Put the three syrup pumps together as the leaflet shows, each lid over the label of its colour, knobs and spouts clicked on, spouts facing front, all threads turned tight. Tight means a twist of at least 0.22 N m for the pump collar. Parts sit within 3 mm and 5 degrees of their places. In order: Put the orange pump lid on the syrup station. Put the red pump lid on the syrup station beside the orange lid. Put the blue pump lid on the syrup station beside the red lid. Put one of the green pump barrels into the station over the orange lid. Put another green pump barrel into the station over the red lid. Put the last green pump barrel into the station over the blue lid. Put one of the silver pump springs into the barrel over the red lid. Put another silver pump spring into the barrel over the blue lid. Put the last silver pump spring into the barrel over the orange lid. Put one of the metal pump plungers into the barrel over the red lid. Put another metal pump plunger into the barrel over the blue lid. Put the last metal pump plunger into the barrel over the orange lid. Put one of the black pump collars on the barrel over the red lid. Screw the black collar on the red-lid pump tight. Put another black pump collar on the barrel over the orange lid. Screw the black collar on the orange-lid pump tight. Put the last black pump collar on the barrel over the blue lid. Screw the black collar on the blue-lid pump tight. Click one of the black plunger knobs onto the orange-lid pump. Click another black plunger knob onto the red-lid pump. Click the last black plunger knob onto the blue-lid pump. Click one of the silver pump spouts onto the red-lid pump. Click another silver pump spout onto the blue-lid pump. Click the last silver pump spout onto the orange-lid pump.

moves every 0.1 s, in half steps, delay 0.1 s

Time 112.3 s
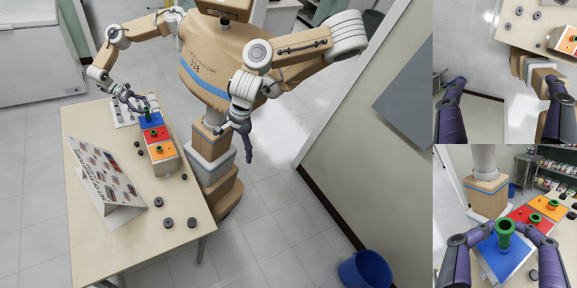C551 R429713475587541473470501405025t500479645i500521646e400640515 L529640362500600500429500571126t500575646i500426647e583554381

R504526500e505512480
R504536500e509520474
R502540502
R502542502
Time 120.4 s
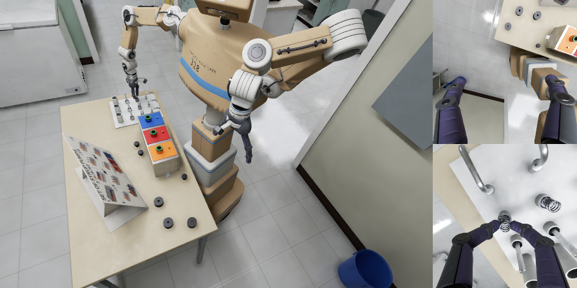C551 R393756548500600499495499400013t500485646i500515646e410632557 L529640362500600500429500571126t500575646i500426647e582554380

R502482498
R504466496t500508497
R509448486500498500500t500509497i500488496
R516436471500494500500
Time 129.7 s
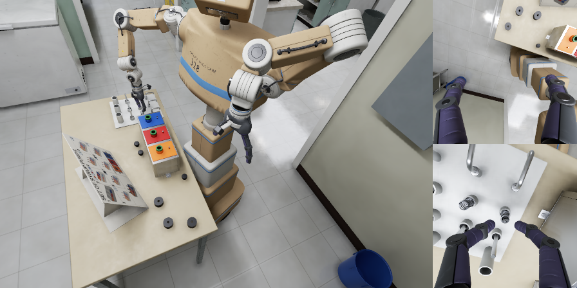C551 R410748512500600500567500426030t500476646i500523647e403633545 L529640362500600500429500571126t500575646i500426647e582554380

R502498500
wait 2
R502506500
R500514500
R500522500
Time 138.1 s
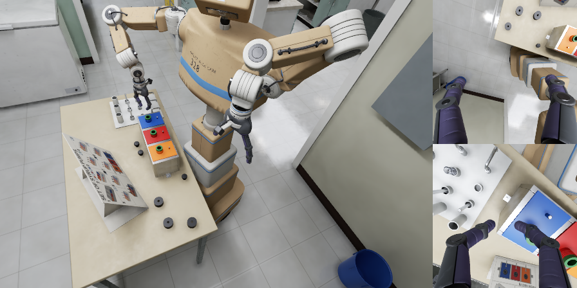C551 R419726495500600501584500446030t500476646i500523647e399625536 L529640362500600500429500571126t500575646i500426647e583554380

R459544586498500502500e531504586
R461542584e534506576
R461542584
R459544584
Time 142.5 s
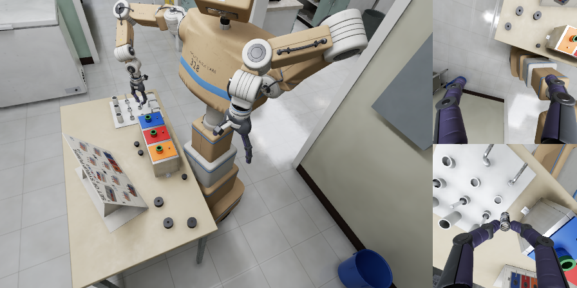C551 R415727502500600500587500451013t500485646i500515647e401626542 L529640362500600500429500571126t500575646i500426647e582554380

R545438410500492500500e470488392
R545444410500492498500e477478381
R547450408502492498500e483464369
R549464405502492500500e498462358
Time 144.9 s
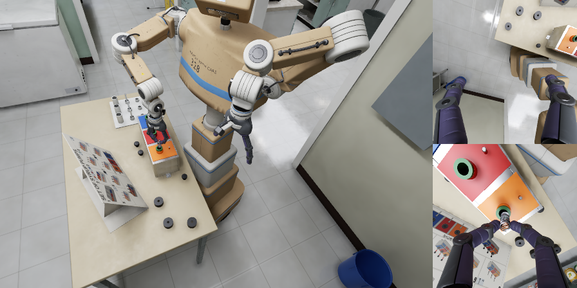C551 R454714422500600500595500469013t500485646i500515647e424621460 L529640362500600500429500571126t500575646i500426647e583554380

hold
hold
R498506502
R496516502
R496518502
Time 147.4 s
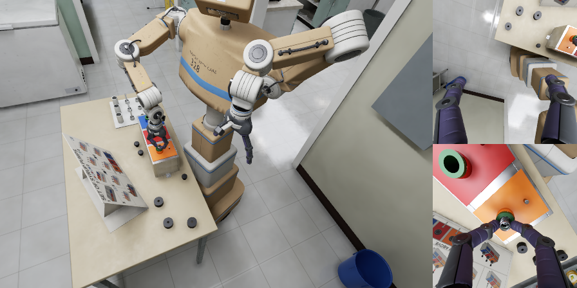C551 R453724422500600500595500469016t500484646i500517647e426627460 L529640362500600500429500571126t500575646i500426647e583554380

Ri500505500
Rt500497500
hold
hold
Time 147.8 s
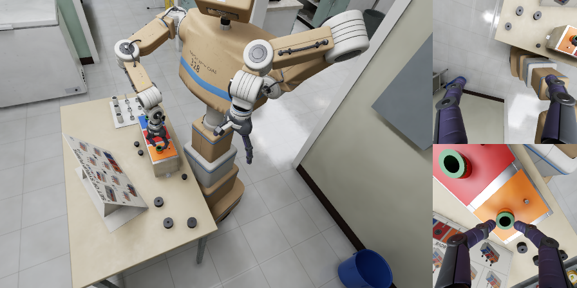C551 R453724422500600500595500469029t500477646i500522647e426627460 L529640362500600500429500571126t500575646i500426647e583554380

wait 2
R493488514
R484480527t500501499i500498499
R467476550t500501500i500498500
R452478573t500501500e439478553
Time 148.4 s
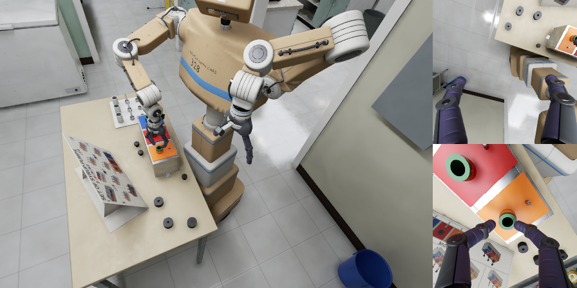C551 R451722425500600500595500470027t500478646i500522646e420625464 L529640362500600500429500571126t500575646i500426647e583554380

R443486587e432478568
R441494591
R439496593
R439498593
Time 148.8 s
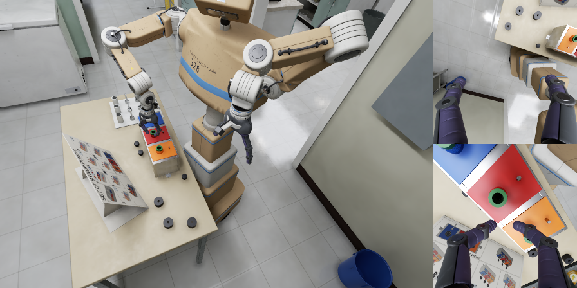C551 R440720440500600499595500469026t500478646i500521647e410622475 L529640362500600500429500571126t500575646i500426647e583554381

R441500593
R439502595
R439502593e468490600
R439504591e479488597
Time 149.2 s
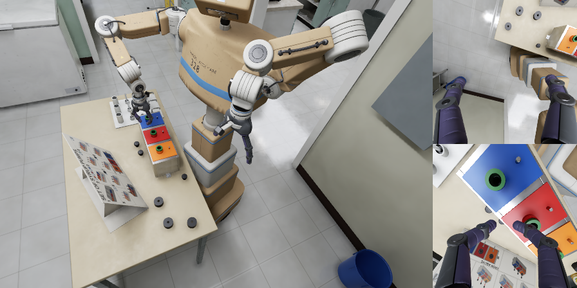C551 R427720460500600499595500469026t500478646i500521647e399621496 L529640362500600500429500571126t500575646i500426647e583554381

R441514589
R443524589
R443534587
R445538583e509522589
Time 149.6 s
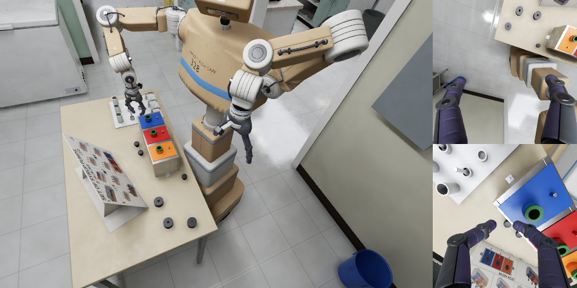C551 R413724480501600500595499470026t500478646i500521647e396621522 L529640362500600500429500571126t500575646i500426647e583554380

R443542583
R445544581
R452546575
R458544566e516522543
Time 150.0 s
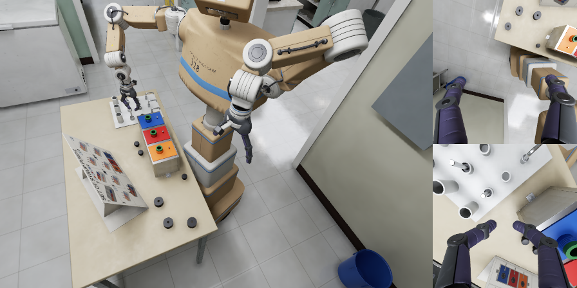C551 R401734497501600500595499469026t500478646i500521647e399625537 L529640362500600500429500571126t500575646i500426647e583554380

R469536546
R482528527
R495512510
R502502502
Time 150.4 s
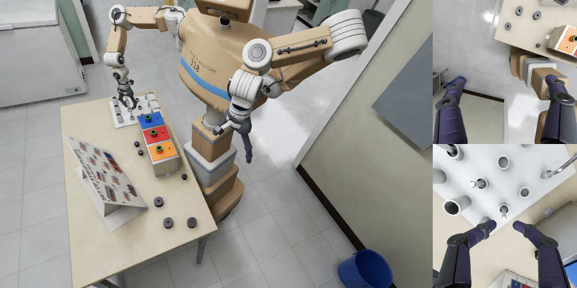C551 R395742506501600500595499470026t500478646i500521647e400629540 L529640362500600500429500571126t500575646i500426647e582554380

hold
hold
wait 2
R502496498
R504496496
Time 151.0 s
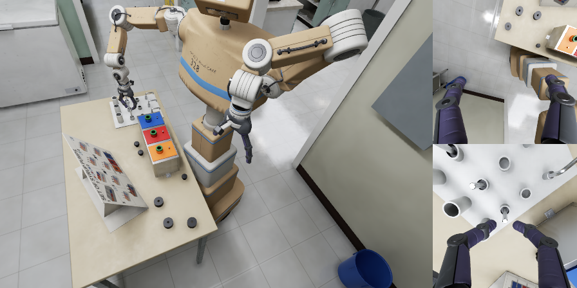C551 R395742506500600500595500469026t500478646i500521647e400629540 L529640362500600500429500571126t500575646i500426647e582554380

hold
hold
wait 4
R502506502
R502518502
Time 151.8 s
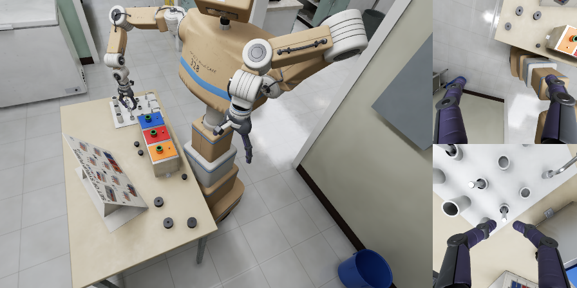C551 R395742505500600500595500469026t500478646i500521647e400629540 L529640362500600500429500571126t500575646i500426647e583554380

R502528500
R502534500
R502536500
R502536500500500502500t500505500i500495500
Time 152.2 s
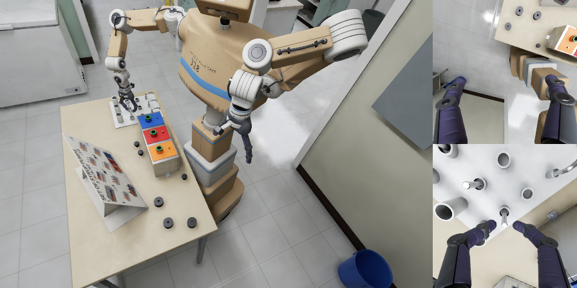C551 R395749505501600500595500469026t500478646i500521647e400634536 L529640362500600500429500571126t500575646i500426647e583554380

R502528502
R502520500t500505500i500494500
R502508500t500505500i500494500
Rt500505500i500494500
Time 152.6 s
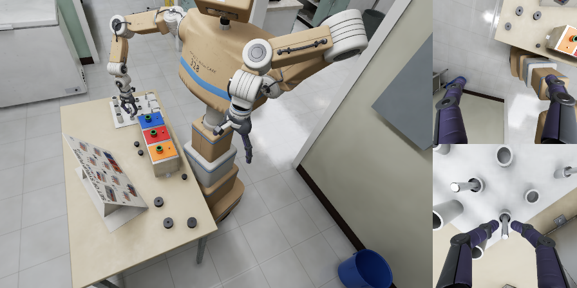C551 R395755505500600500595500469015t500483646i500516647e401637534 L529640362500600500429500571126t500575646i500426647e583554380

Rt500505500i500494500
Rt500505500i500494500
Rt500501500i500498499
Rt500505498i500491496
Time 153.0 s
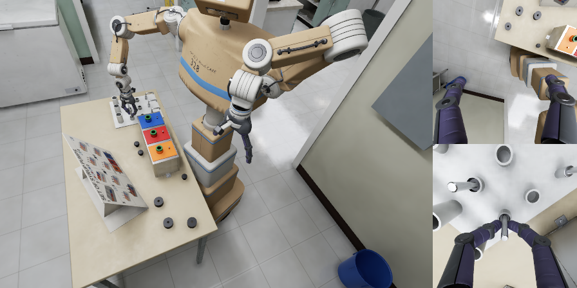C551 R395755505500600500595500469006t500488647i500511648e401637534 L529640362500600500429500571126t500575646i500426647e583554380

Rt500510495i500484492
Rt500513493i500480490
R502494500t500515492i500477488
R502482500t500522488i500467479
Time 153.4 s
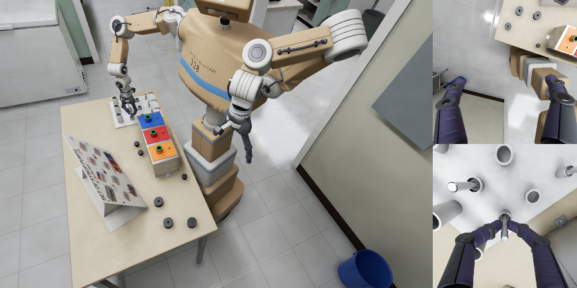C551 R395755505500600500595500469004t500489645i500510646e401637534 L529640362500600500429500571126t500575646i500426647e583554380

R504464498t500524486i500463475
R511440491t500525486
R517422483
R530416468
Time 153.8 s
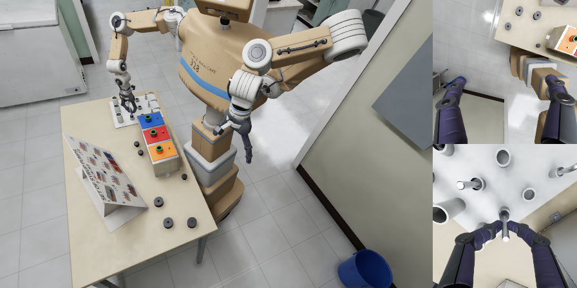C551 R396748504500600500595500469003t500490645i500509646e400633537 L529640362500600500429500571126t500575646i500426647e583554380

R541414450e489464485
R547420443
R551422441
R554426437
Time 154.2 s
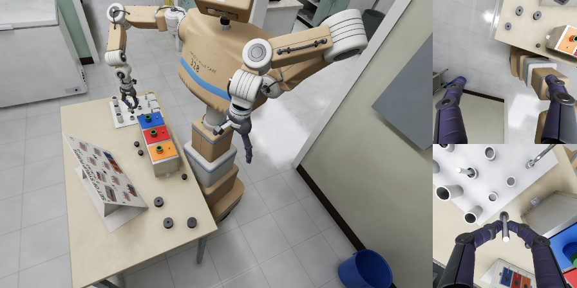C551 R404729494499600500595501469003t500490645i500509646e398624535 L529640362500600500429500571126t500575646i500426647e582554381

R558432433
R562440427
R564450425
R567462420e498484390
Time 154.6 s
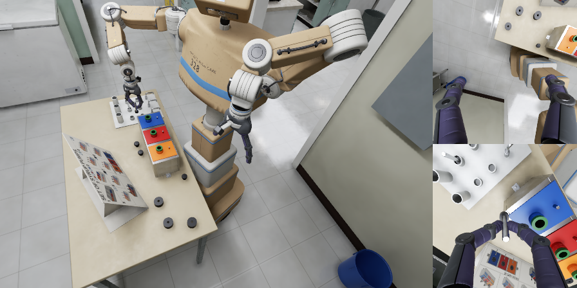C551 R414717482499600500595501469003t500490645i500509646e396621524 L529640362500600500429500571126t500575646i500426647e582554381

R571474418e509476376
R571484416e521476371
R571494418e531490382
R566500424
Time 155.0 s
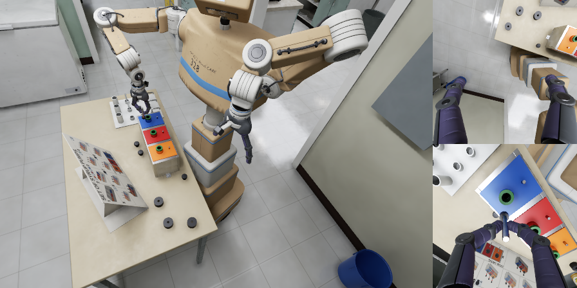C551 R430711462499600500595501469003t500490645i500509646e400617493 L529640362500600500429500571126t500575646i500426647e583554381

R560506431
R545512450
R526514471
R511508489
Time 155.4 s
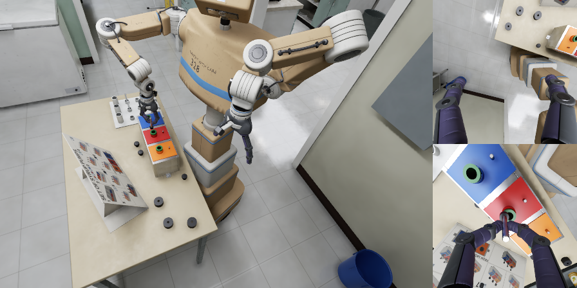C551 R441713449499600501595501469003t500490645i500509646e407620479 L529640362500600500429500571126t500575646i500426647e583554381

R504502500
hold
hold
hold
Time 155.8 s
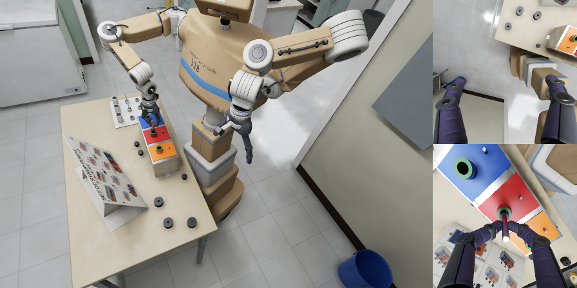C551 R442714448500600500595500469003t500490645i500509646e407620479 L529640362500600500429500571126t500575646i500426647e583554381

hold
R498498504
hold
hold
R500498504
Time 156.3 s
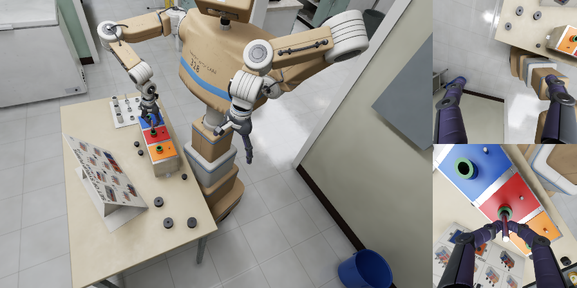C551 R441715449500600500595500469003t500490645i500509646e407620479 L529640362500600500429500571126t500575646i500426647e583554380

hold
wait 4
R500502502498500496500
R500506500496500492500
R500506500496500494500
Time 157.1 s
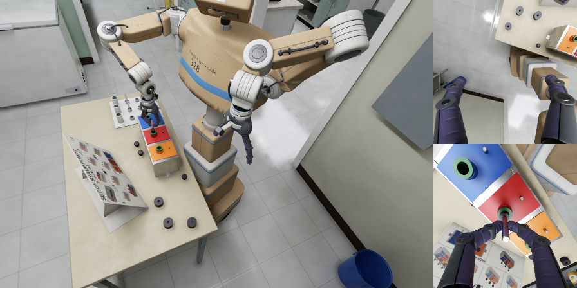C551 R441715448502600499595497469003t500490645i500509646e406621481 L529640362500600500429500571126t500575646i500426647e583554380

R500506502
R502506504
R502506504
R500506502
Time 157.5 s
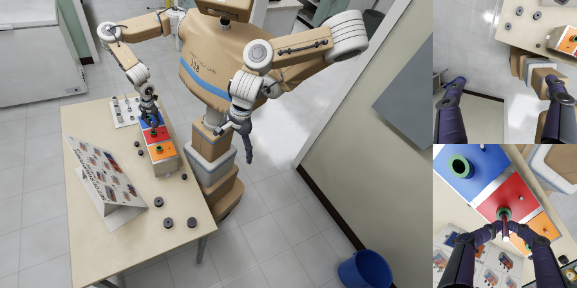C551 R442717448503600498595496469003t500490645i500509646e405623482 L529640362500600500429500571126t500575646i500426647e583554380

R500506502
hold
R500504504
hold
hold
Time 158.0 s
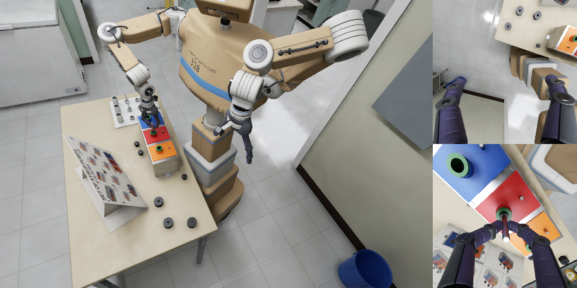C551 R441718448503600498595496469003t500490645i500509646e405623482 L529640362500600500429500571126t500575646i500426647e583554380

R500504504498500498500t500528483i500458469
R500508504t500532478i500453461
R500514504t500533477i500452459
R500520504
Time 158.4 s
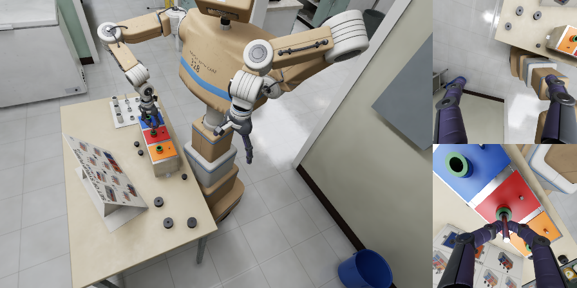C551 R441719448504600497595495469002t500491644i500510646e405624483 L529640362500600500429500571126t500575646i500426647e583554380

R500522504i500452458
R500524504
R500524504
R500522504
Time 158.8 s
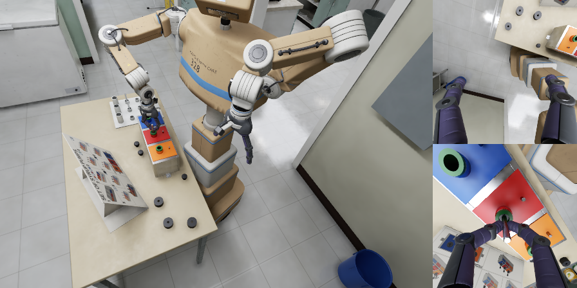C551 R441722448505600497595495469002t500491644i500510646e405626483 L529640362500600500429500571126t500575646i500426647e583554380

R500516504
R500512504
hold
hold
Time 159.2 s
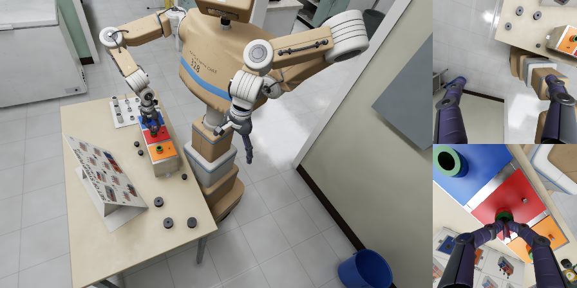C551 R441724448504600497595495470002t500491644i500510646e406628483 L529640362500600500429500571126t500575646i500426647e583554380

R500502504
R500498504t500525485i500460472
R500496504t500509496i500484493
Rt500499500i500501500
Rt500497500i500503500
Rt500496500i500504500
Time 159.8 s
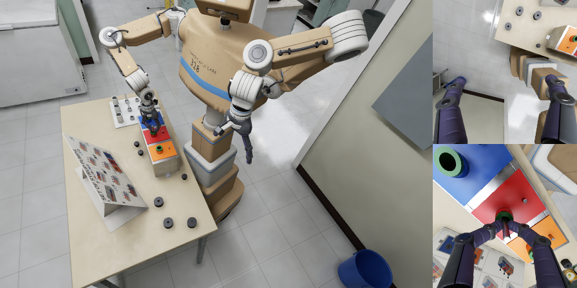C551 R441724448504600497595495469006t500489645i500512647e406628483 L529640362500600500429500571126t500575646i500426647e583554380

Rt500491501i500508500
Ri500508500
Rt500495501i500505500
hold
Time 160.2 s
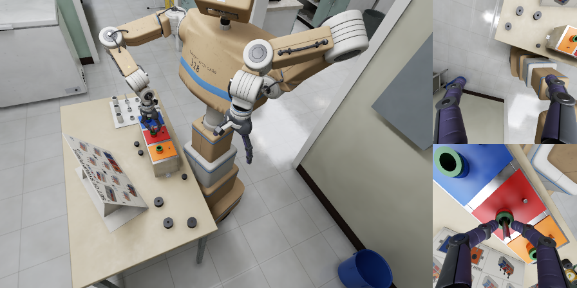C551 R441724448504600497595495469022t500480645i500519646e406628483 L529640362500600500429500571126t500575646i500426647e583554380

R502494502
R500480502
R500464504
R493442512e492456506
